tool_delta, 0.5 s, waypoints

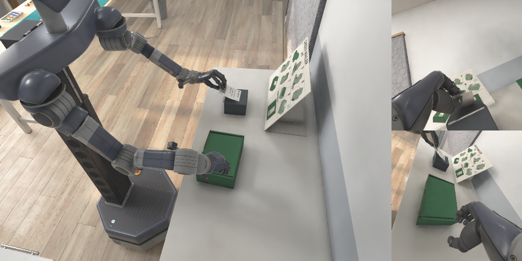R -11 821 529, 0 100 0, 71 0 70, 42, tips 15 18 124, 21 75 125, 4 75 125, -12 76 121, -27 78 109. L 59 850 1045, 74 44 -51, -46 88 10, 0, tips 15 -40 123, 22 -50 125, 5 -52 125, -12 -53 120, -27 -48 109. Base. Camera 973, -6 74 67, 100 8 0

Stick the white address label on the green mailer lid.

R500500500500500500501t500500500i500500499m500500499r500500500l500500500 L510461472500500500500t500490496i499509496m500503499r500500500l499500501 B500500500
